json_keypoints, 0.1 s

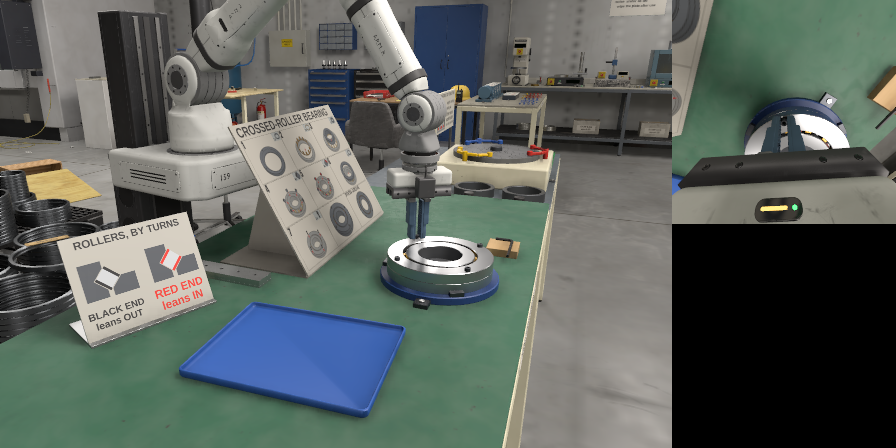R 607 24 64, 0 0 -100, 71 71 0, 9. Base. Camera 1012 -834 389, -54 78 -31, 83 56 -1
{"arm": {"points": [607.6, 23.7, 183.6, 596.9, 13.9, 63.6, 617.4, 34.3, 63.5]}, "base": [0.0, 0.0, 0.000]}

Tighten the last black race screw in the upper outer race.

{"arm": {"points": [608.4, 24.1, 183.3, 599.0, 20.6, 63.3, 617.3, 28.7, 63.3]}}
